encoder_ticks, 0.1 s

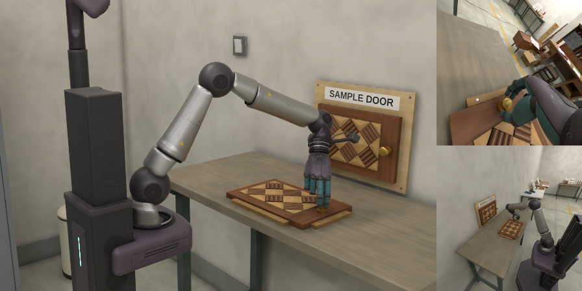R joints 22 34 -2 79 -32 85 123, 460 -291 854, 0 0 -100, -75 -66 0, 35, tips 15 22 125, 24 71 125, 6 72 126, -10 40 65, -22 40 58. Torso joints 494. Base. Camera -620 -1150 1377, 61 75 -26, 78 -63 0
2301,2433,2027,2951,1684,3015,3447,35,15,22,125,24,71,125,6,72,126,-10,40,65,-22,40,58,494,0,0,2048

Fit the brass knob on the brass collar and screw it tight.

2332,2319,2071,3128,1559,2758,3206,34,15,22,125,24,71,125,6,72,126,-10,41,66,-21,40,59,494,0,0,2048
